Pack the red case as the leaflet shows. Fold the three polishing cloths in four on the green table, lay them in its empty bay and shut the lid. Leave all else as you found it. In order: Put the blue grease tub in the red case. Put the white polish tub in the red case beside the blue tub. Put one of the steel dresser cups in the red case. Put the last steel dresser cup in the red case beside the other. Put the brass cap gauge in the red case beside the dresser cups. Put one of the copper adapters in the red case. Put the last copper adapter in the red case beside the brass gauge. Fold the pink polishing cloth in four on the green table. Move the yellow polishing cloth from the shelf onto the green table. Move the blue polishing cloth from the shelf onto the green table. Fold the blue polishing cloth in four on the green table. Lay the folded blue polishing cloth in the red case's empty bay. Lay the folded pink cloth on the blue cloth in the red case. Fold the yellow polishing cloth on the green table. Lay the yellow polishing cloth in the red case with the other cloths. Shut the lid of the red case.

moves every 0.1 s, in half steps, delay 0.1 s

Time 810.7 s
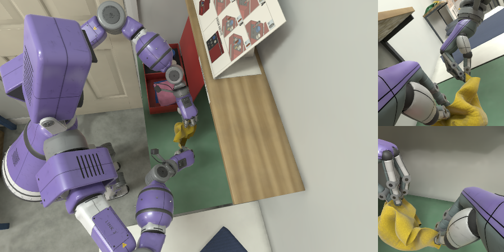C568 R519738314499583555598490517000t513543624i522547625m507550626r487547621e483672214 L521732342513596477453527584000t516460625i522447626m501449625r487453622e449663412

R503482489 L499500502500498500500
R501494496498498501500
hold
R500500500 L500500500
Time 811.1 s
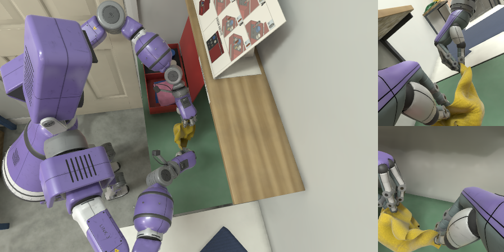C568 R519735312497584554598491520000t513543624i522547625m507550626r487547621e481670213 L520732342513597477452526584000t516460625i522447626m501449625r487453622e449663412

hold
hold
Lt505459477i496527486r500499500
Lt503473487i498515493m503504497r499491501
Lt500504498i499492499m502486500r499480502
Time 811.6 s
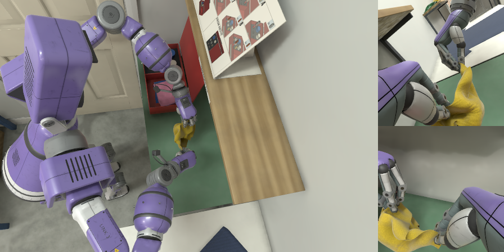C568 R519735312497584553598491520000t513543624i522547625m507550626r487547621e481670213 L520732342513597477452526584000t516460625i522447626m501449625r487453622e449663412

Lt499526501i500476500m501473501r499473501
Lt499531500i497474499m501478499r500477499
Lt499523500i498480499m501483499r502487498
Lt500508499i499493499m501493499r502493499
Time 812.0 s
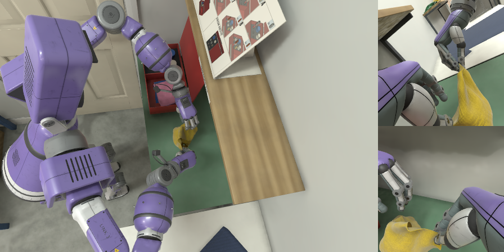C568 R519735312497584553598491520000t513543624i522547625m507550626r487547621e481670213 L520732342513597477452526584045t515483625i522423626m504424625r486424622e449663412

Lt500501500m500497500
Lr500498500
hold
hold
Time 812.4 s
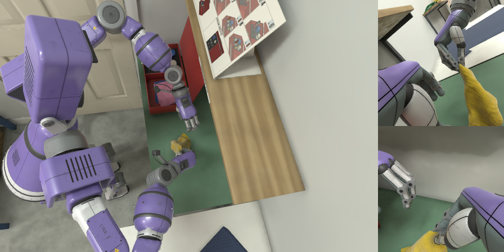C568 R519735312497584553598491520000t513543624i522547625m507550626r487547621e481670213 L520732342513597477452526584052t515487624i521420625m504419625r488419622e449663412

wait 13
R501492498 L495498503500498500500
R503484495498500501500 L490496509500494500500
R502472493494498502500 L482492519502490499500
R504462491492496502500 L474490525502486501500
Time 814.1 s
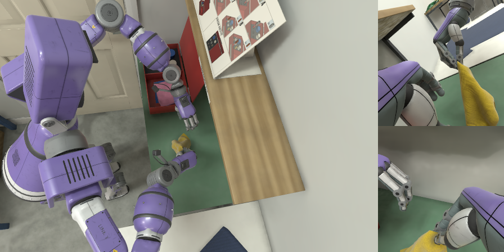C568 R519732311496585552598492520000t513543624i522547625m507551626r487547621e480666213 L518732344514597478449526582052t515487624i521420625m504419625r488419622e446660413

R505454488492496500500 L470488528501484502500
R505450486492496500500 L469488531501482502500
R504450484492496500500t508539477e465406526 L469488531502482499500
R507450486494498500500e462404535 L470490528502482499500
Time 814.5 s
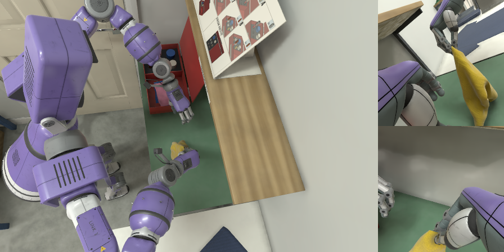C568 R520720308494588546597494524000t512544624i522547625m507551626r487547621e474649217 L511729352517597481437525574052t515487624i521420625m504419625r488419622e438652416

R505452488494498502500e457406542 L471492524501482502500
R504452491492498502500 L474496519501484504500
R504450493494498500500e450416554 L476500512503486503500
R502450493494500500500e449424557 L479504507502488501500
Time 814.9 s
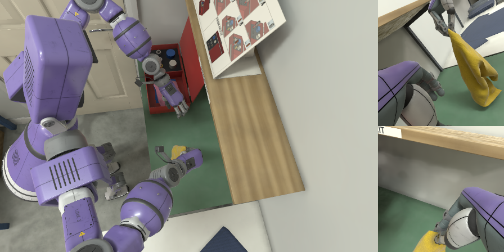C568 R521710306493590542597495525000t512544624i522547625m507551626r487547621e464629227 L506728356517597484429523566052t515487624i521420625m504420625r488419622e433645416

R500458494496500499500e453436558 L482506503502490501500
R505460497495502497500e460454544 L486504502502490501500
R505464497e472486505 L486504502502492501500
R501460496498500499500e485522458 L485506500501492502500
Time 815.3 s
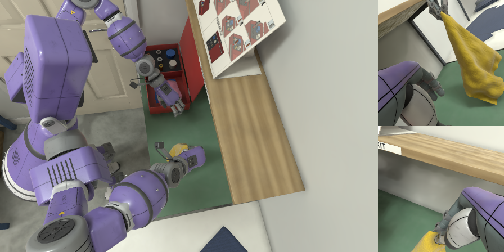C568 R522702305495592540597495524000t512544624i522547625m507551626r487547621e456620235 L503729356517598486424522562052t515487624i521420625m504420625r488419622e432641414

R501460496496498501500e496542439 L485504500501490502500
R501468496e501536454 L488504501502492501500
R499480498498500501500e501524473 L490502503502494501500
R500490500e501510487
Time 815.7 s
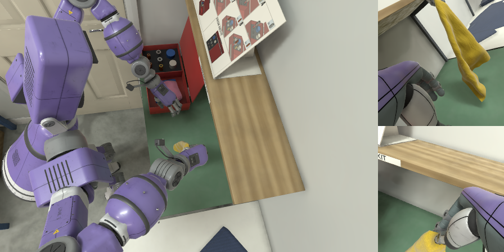C568 R522695304495592538597495525000t512544624i522547625m507551626r487547621e455627225 L500730356517598488421521557052t515487624i521420625m504420625r488419622e431638412

Re501504496 L498502501
hold
hold
hold
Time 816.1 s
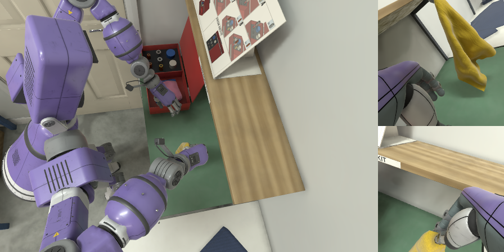C568 R522695304495592538597495525000t512544624i522547625m507551626r487547621e455627225 L500730356517598489420521557052t515487624i521420625m504420625r488419622e431638411

hold
hold
hold
hold
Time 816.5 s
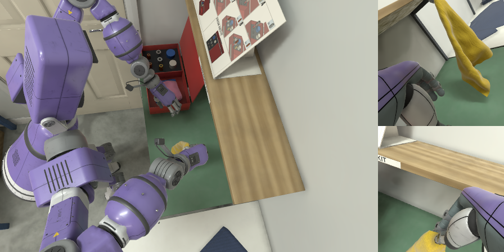C568 R522695304495592538597495525000t512544624i522547625m507551626r487547621e455627225 L500730356517598489420521557052t515487624i521420625m504420625r488419622e431638411

hold
hold
hold
hold
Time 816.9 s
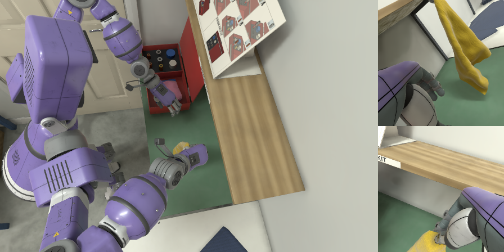C568 R522695304495592538597495525000t512544624i522547625m507551626r487547621e455627225 L500730356517598489420521557052t515487624i521420625m504420625r488419622e431638411

hold
hold
hold
hold
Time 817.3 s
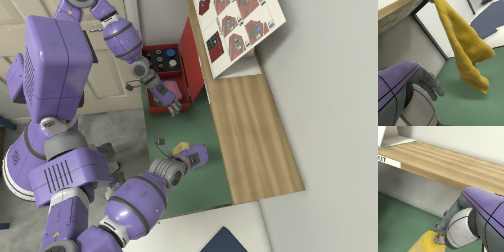C568 R522695304495592538597495525000t512544624i522547624m507551626r487547621e455627225 L500730356517598489420521557052t515487624i521420625m504420625r488419622e431638411

hold
hold
hold
hold
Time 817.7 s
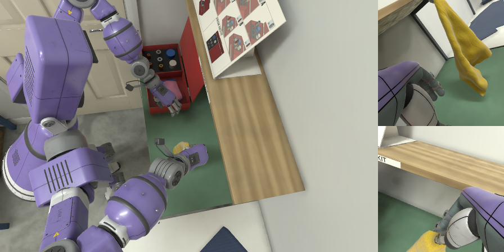C568 R522695304495592538597495525000t512544624i522547625m507551626r487547621e455627225 L500730356517598489420521557052t515487624i521420625m504420625r488419622e431638411

hold
hold
hold
hold
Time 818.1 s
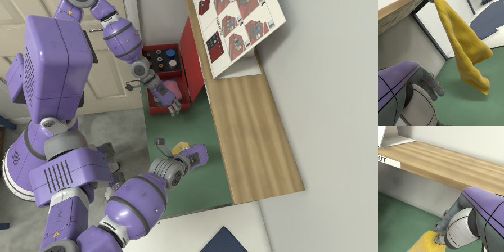C568 R522695304495592538597495525000t512544624i522547625m507551626r487547621e455627225 L500730357517598489420521557052t515487624i521420625m504420625r488419622e431638411

hold
hold
hold
hold
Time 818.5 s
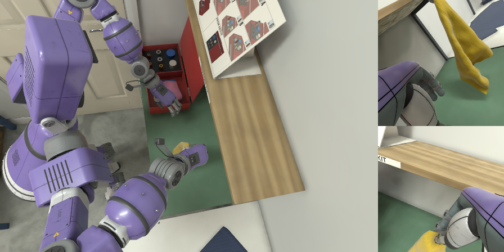C568 R522695304495592538597495525000t512544624i522547625m507551626r487547621e455627225 L500730356517598489420521557052t515487624i521420625m504420625r488419622e431638411

hold
hold
hold
hold
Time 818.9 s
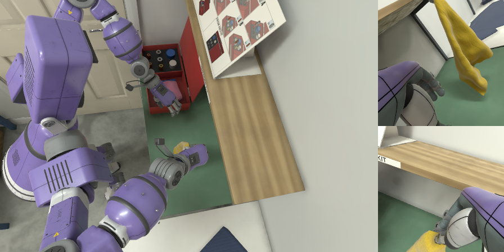C568 R522695304495592538597495525000t512544624i522547625m507551626r487547621e455627225 L500730356517598489420521557052t515487624i521420625m504420625r488419622e431638411

hold
hold
hold
hold
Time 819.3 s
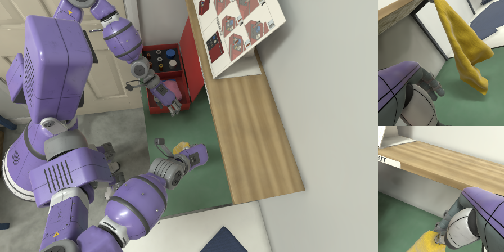C568 R522695304495592538597495525000t512544624i522547625m507551626r487547621e455627225 L500730356517598489420521557052t515487624i521420625m504420625r488419622e431638411

hold
hold
hold
hold
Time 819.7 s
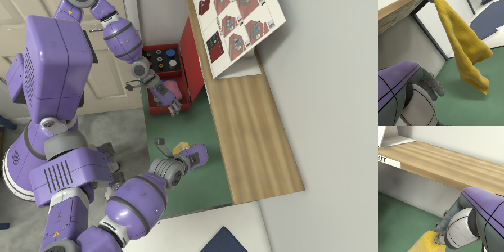C568 R522695304495592538597495525000t512544624i522547625m507551626r487547621e455627225 L500730356517598489420521557052t515487624i521420625m504420625r488419622e431638411

hold
hold
hold
hold
hold
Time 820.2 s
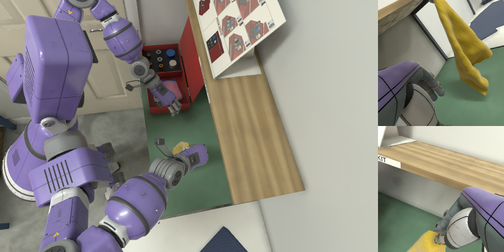C568 R522695304495592538597495525000t512544624i522547625m507551626r487547621e455627225 L500730356517598489420521557052t515487624i521420625m504420625r488419622e431638411

hold
hold
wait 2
R500500500499496498500e507512488
R500500500499492498500e516530473 L499500498498500501500
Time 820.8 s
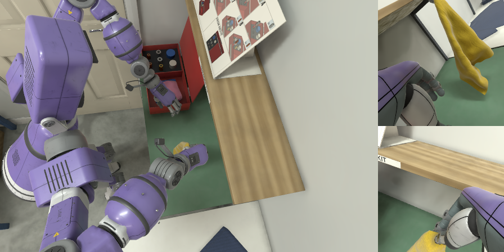C568 R522695304495593537596494527000t512544624i522547625m507551626r487547621e456628224 L500730357517598488420521557052t515487624i521420625m504420625r488419622e431638411

R499500498499484498500e523550461 L499500498498498501500
R499500496499478498500 L499502498498498501500
R499500496499476498500 L499502498
R498500499499476498500 L499502498498498501500
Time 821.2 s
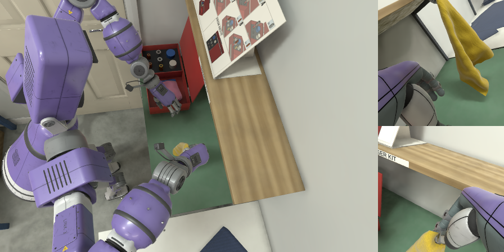C568 R522695303491593536591493540000t512545624i522547624m507552626r487547621e460640215 L500730356517598487420521556052t515487624i521420625m504420625r488419622e431638412

R498500499498474499500
R499500496497474497500 L498502499498498501500
R499500496499474498500 L498502499498498501500
R498500499499474498500 L499502498498498501500
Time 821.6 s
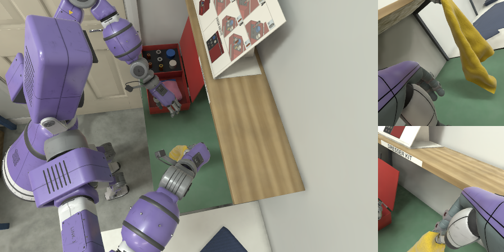C568 R521695302486593533582492557000t512545624i522546624m507552627r487547621e465651210 L500730356517598486419522554052t515487624i521420625m504420625r488419622e431639412

R499500498499474498500 L499502498498498501500
R499500496499472498500 L499502498498498501500
R497500497499474498500 L499500498498498501500
R497500497499474496500 L498500499496498501500
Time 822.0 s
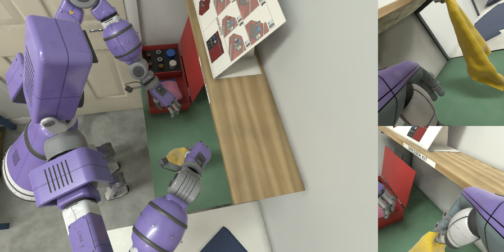C568 R520695302481594529567491574000t511546623i522545624m507554627r487547621e470660209 L499731355517597485418522553052t515487624i521420625m504420625r488419622e431639412

R499500498499474496500i496479488 L498502499
R499500498499474498500t510535479 L500502500498498501500
R499502498499474498500m498482490 L500502500498498501500
R498500499499474498500 L498502499
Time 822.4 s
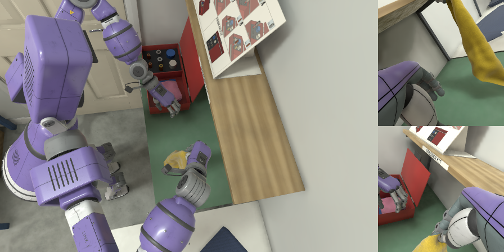C568 R520695301479594525553490584000t508549622i521542623m506556628r487547621e474662210 L499731355516597483417523551052t515487624i521420625m504420625r488419622e431640413

R498500499499474498500t512533480 L497502497498498501500
R498500499499474496500
R500500500500500500500t510526484 L501500502500500500500
Ri498485491 L501500502502502499500
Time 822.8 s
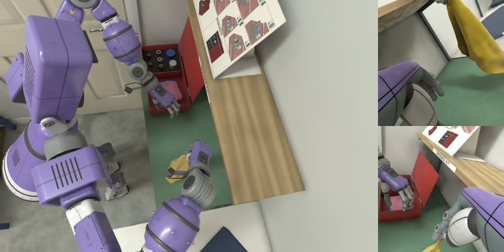C568 R520695301477595523546490588000t510555619i520540621m503559629r487547622e475662211 L499731355516597483417523551052t515487624i521420625m504420625r488419622e431640413

hold
hold
hold
hold
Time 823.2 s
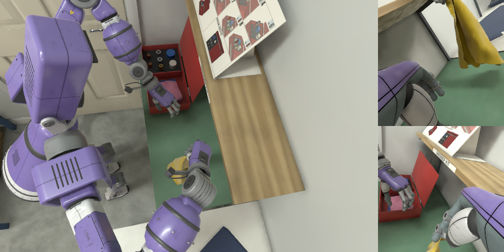C568 R520695301477595523547490588000t510556619i520540622m502559629r487547622e475661211 L499731355516597483417523551052t515487624i521420625m504420625r488419622e431640413

hold
hold
hold
hold
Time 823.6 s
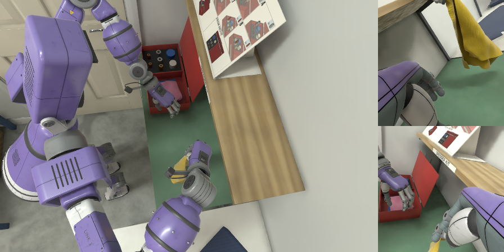C568 R520695301477595523547490588000t510556619i520540622m502559629r487547622e475661211 L499731355516597483417523551052t515487624i521420625m504420625r488419622e431640413

hold
hold
hold
hold
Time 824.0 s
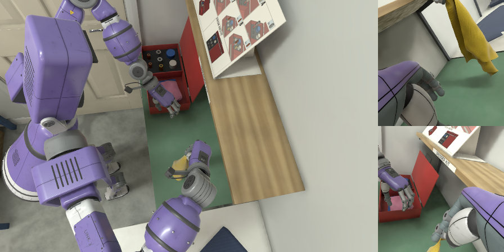C568 R520695301477595523547490588000t510556619i520540622m502559629r487547622e475661211 L499731355516597483417523551052t515487624i521420625m504420625r488419622e431640413

hold
hold
hold
hold
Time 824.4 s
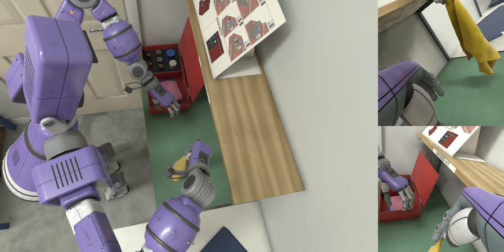C568 R520695301477595523547490588000t510556619i520540622m502559629r487547622e475661211 L499731355516597483417523551052t515487624i521420625m504420625r488419622e431640413

hold
hold
hold
hold
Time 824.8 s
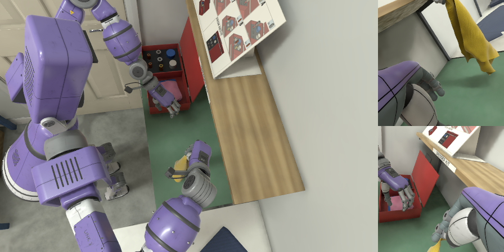C568 R520695301477595523547490588000t510556619i520540622m502559629r487547622e475661211 L499731355516597483417523551052t515487624i521420625m504420625r488419622e431640413

hold
hold
hold
hold
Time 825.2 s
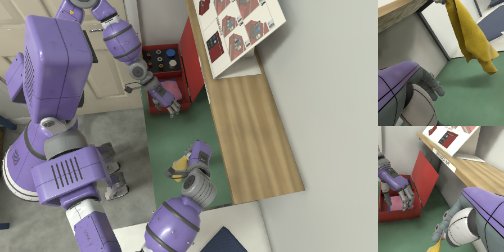C568 R520695301477595523547490588000t510556619i520540622m502559629r487547622e475661211 L499731355516597483417523551052t515487624i521420625m504420625r488419622e431640413

hold
hold
hold
hold
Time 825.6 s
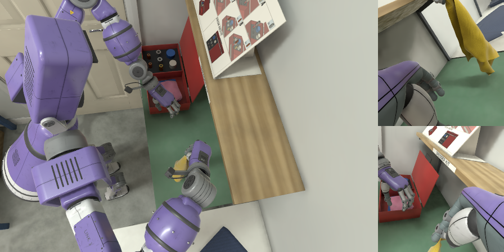C568 R520695301477595523547490588000t510556619i520540622m502559629r487547622e475661211 L499731355516597483417523551052t515487624i521420625m504420625r488419622e431640413

hold
hold
hold
hold
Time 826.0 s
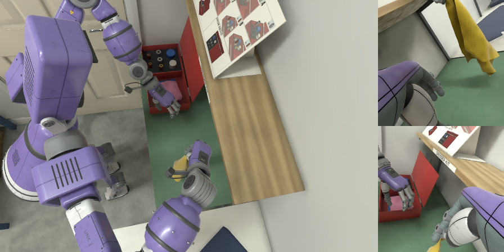C568 R520695301477595523547490588000t510556619i520540622m502559629r487547622e475661211 L499731355516597483417523551052t515487624i521420625m504420625r488419622e431640413

hold
hold
hold
hold
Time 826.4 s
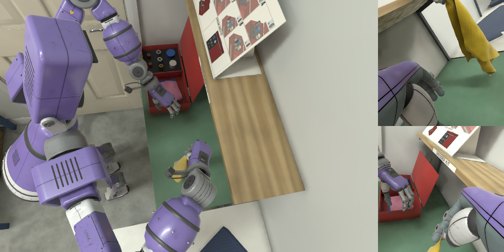C568 R520695301477595523547490588000t510556619i520540622m502559629r487547622e475661211 L499731355516597483417523551052t515487624i521420625m504420625r488419622e431640413

hold
hold
hold
hold
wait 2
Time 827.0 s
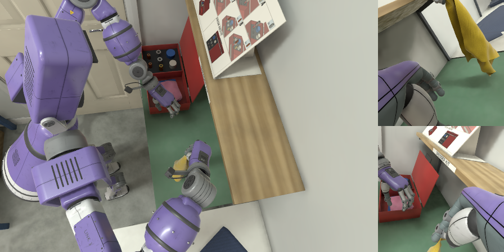C568 R520695301477595523547490588000t510556619i520540622m502559629r487547622e475661211 L499731355516597483417523551052t515487624i521420625m504420625r488419622e431640413

hold
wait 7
R500500500499498498500t509522487i498486492m503479490
R499500498499494498500t508517491i498489494m503480491
R498502499499490498500t508514493i499492496m504482492
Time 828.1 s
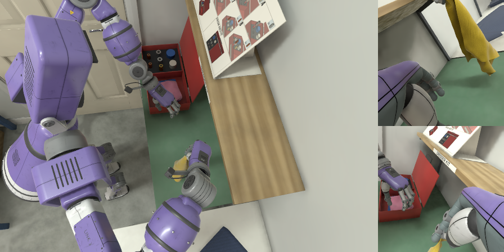C568 R520695301478595522545490589000t510555620i520540622m502558629r487547621e475661211 L499731355516597483417523551052t515487624i521420625m504420625r488419622e431640413

R498502501501486498500t508512494i499493496m503483492
R498500499499482498500t506510495i499494496m499482491
R497502497499482498500t507509496i499495497
R496502499499482496500t507508497i500496498m501483492
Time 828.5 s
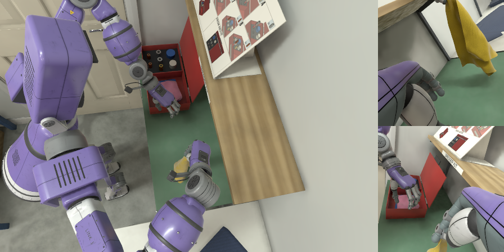C568 R519695300477595519532489594000t510555619i521539621m504559630r487547621e476661212 L499731355516597483417523551052t515487624i521420625m504420625r488419622e431640413

R496502499499482496500t506507497i499498499
R498500499499482496500i499498499
R497502497499482498500t507507498
R495502497499482498500t507507498m501484493
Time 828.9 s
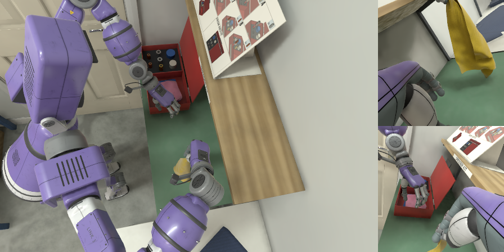C568 R518695300477596516520489597000t510554620i520540621m504559630r487547621e478660214 L499731355516597483417523551052t515487624i521420625m504420625r488419622e431640413

R495502497499482496500
R498500499499482496500t507506498
R498502499498482499500
R496502499498482499500
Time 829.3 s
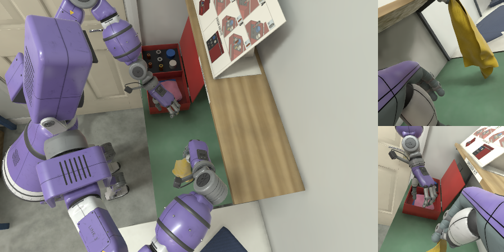C568 R518696299477597512507490599000t510554620i520540621m503559630r487547621e480658216 L499731355516597483417523551052t515487624i521420625m504420625r488419622e431640413

R495502497499482496500
R497500497499482496500
R497500497499484498500
R498502499499488498500
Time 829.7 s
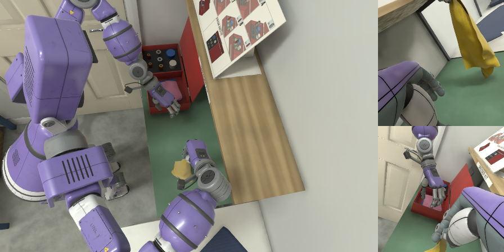C568 R517696298478597508494491599000t510554620i520540621m503559630r487547621e482657218 L499731355516597483417523551052t515487624i521420625m504420625r488419622e431640413

R498502501499492498500
R500500500
hold
hold
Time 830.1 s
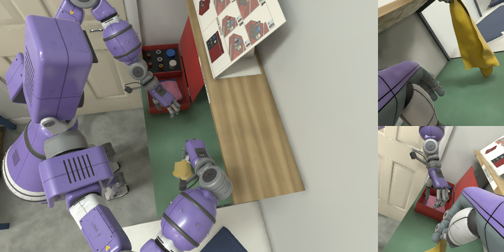C568 R517696298479597507490491599000t510554620i520540621m503559630r487547621e482657218 L499731355516597483417523551052t515487624i521420625m504420625r488419622e431640413

hold
hold
hold
hold
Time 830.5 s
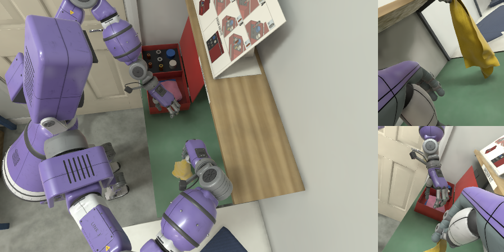C568 R517696298479597507490491599000t510554620i520540621m503559630r487547621e482657218 L499731355516597483417523551052t515487624i521420625m504420625r488419622e431640413

hold
hold
hold
hold
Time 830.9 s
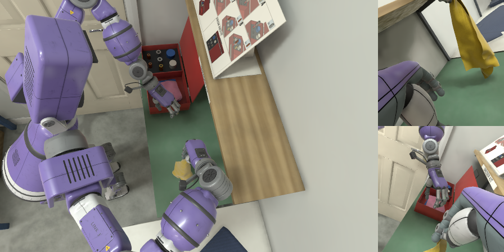C568 R517696298479597507490491599000t510554620i520540621m503559630r487547621e482657218 L499731355516597483417523551052t515487624i521420625m504420625r488419622e431640413

hold
hold
hold
hold
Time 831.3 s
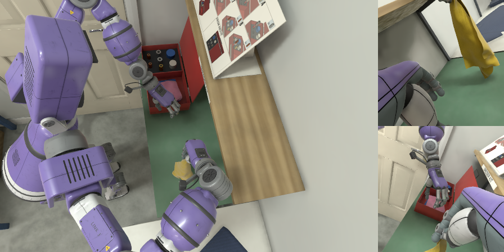C568 R517696298479597507490491599000t510554620i520540621m503559630r487547621e482657218 L499731355516597483417523551052t515487624i521420625m504420625r488419622e431640413

L501500498
L506500492496498499500
L513502480493498498500
L524504467489496497500e525534508
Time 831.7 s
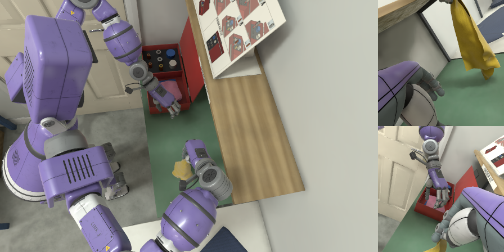C568 R517696298479598507490491599000t510554620i520540621m503559630r487547621e482657218 L500731353517597481417525550052t515487624i521420625m504420625r488419622e433642413

L532504455485492498500e530548513
L538506447479488499500e537562513
L539510442478486502500e540576512
L539512442477482506500e538584513
